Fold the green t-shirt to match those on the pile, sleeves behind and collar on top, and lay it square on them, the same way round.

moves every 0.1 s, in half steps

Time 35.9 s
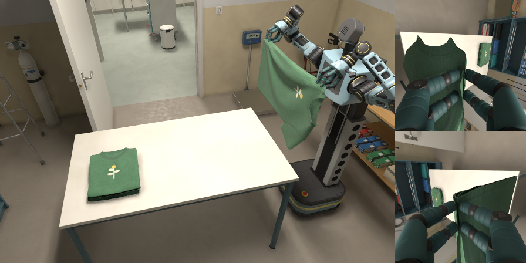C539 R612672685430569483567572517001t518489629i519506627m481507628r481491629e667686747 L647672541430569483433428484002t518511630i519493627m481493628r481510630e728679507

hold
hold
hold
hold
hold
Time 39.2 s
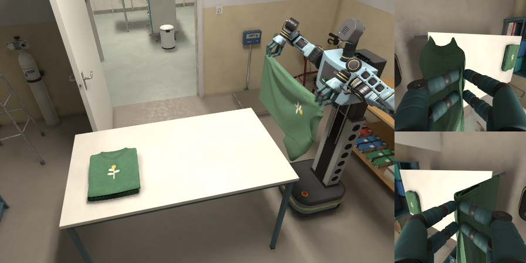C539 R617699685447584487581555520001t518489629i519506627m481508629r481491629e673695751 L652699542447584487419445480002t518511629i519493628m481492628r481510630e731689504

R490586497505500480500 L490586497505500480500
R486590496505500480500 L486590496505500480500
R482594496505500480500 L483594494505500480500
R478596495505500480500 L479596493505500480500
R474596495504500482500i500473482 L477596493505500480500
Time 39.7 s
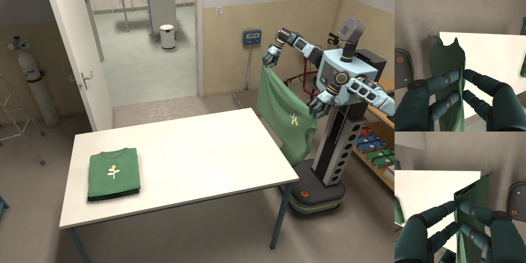C539 R614718684459591490588542522001t518489629i519506628m481508629r481491629e673697751 L648718541459591490412458478002t518511629i519493628m481492628r481510630e730692504

R472596494504500482500 L473596493504500482500e474496501
R470596494504500482500m500471480 L471596492504500482500
R469596492504500482500 L469596492504500482500
R467594492504500484500 L467594492504500484500m500529481
R465592491504500484500 L465592491504500484500
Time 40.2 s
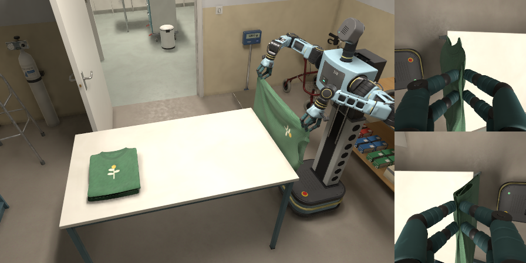C539 R607738683472596492593529523002t518489629i519506628m481508629r481491629e667698748 L642738539472596493407471477002t518510629i519492628m481492629r481510629e723692504

R465588491504500486500e459500477 L465588491504500486500
R463584491504500486500e453500472 L463584489504500486500
R461580491503500488500e451500470 L461580489503500488500
R457578490503502488500e448502465 L457578489502500488500
R453574488503502488500 L455574488501500490500e433498516
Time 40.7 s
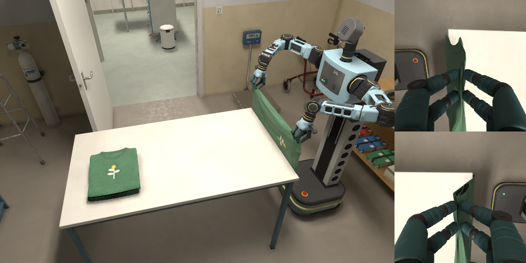C539 R599756681482598495595519523002t518489629i519507628m481508629r481491629e658699743 L634756537482598496405481477002t518510629i519492628m481492629r481510629e712691505

R451572488503500490500 L451572488501500490500e429500519
R451568488503500490500 L449566487503500490500i500529481e431502521
R451562488503500492500 L449562487503500492500
R451558488501500492500 L451558488503500492500
R451554488501500494500 L453556488501500494500
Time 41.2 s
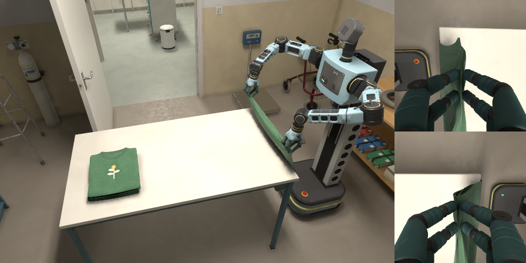C539 R589771679490599497597510524002t518489629i519507628m481508629r481491629e647700735 L624771535490599498403489476002t518510629i519492628m481492629r481509629e698693509

R453550488501500496500m500470480 L453552488501500494500
R455546488501500496500 L455546488501500496500
R459542489501500496500 L457540490501500496500
R463536491502500496500t500520489 L463536491501500496500
R467532492 L467532492
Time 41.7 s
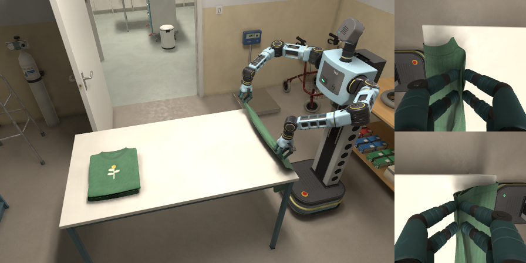C539 R580780676494600498597506524002t518489629i519507628m481508629r481491629e640704725 L614781533494600498403494476002t518510629i519492628m481491629r481509629e687697515

R471528492502500498500 L471528492500500498500
R475524493500500498500 L474526495
R478520495 L478520495500500498500
R482516496 L484516496
R490510497500500500500 L490508497
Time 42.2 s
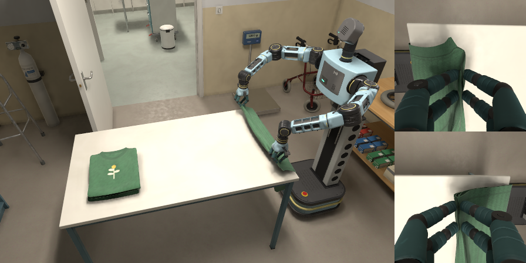C539 R574786675496600498597504524001t518490629i519507628m481508629r481491629e636707719 L609786532496600499403496476002t518510629i519492628m481491629r481509629e681701519

hold
hold
hold
hold
hold
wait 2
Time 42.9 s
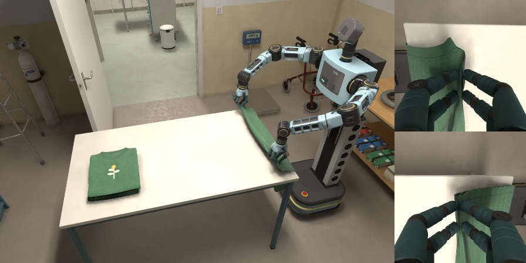C539 R574787675496600498597504524001t518490629i519507628m481508629r481491629e635707718 L608787531496600499403496476002t518510629i519492628m481491629r481509629e680702520

hold
hold
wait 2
B504500500
B510500500
B518500500
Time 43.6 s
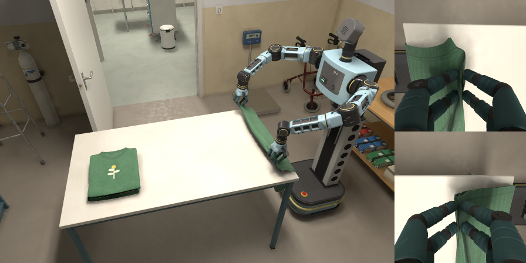C539 R573786675496600498597504524001t518490629i519507628m481508629r481491629e634707718 L607786531496600499403496476002t518510629i519492628m481491629r481509629e678702519

B526500500
B533500500
B539500500
B544500501
R502496502 B548500501
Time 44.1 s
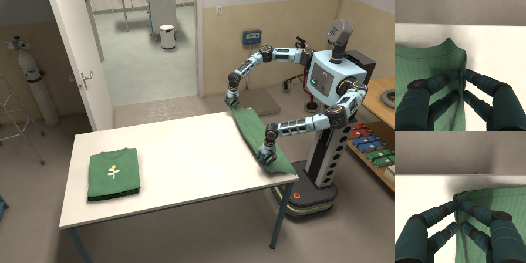C539 R555787670496600498597504524001t518490629i519507628m481508629r481491629e616708713 L589787526496600499403496476002t518510629i519492628m481491629r481509629e661702515

B551500500
B553500500
B555500500
B555500501
B554500500
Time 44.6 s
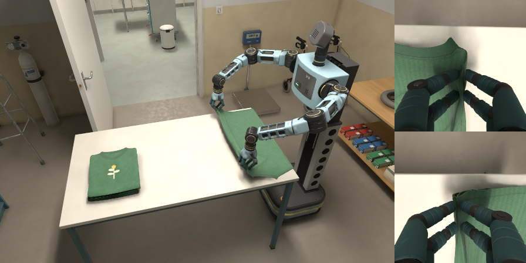C539 R527787663496600498597504524001t518490629i519507628m481508629r481491629e589707706 L562787519496600499403496476002t518510629i519492628m481491629r481509629e634702508

B552500500
B549500500
R504498501 B545500501
B540500501
B534500500
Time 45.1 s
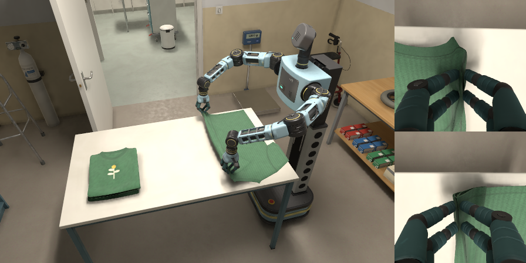C539 R503787656496600498597504524001t518490629i519507628m481508629r481491629e565707700 L538787513496600499403496476002t518510629i519492628m481491629r481509629e611701501

B527500500
B520500500
B513500500
hold
hold
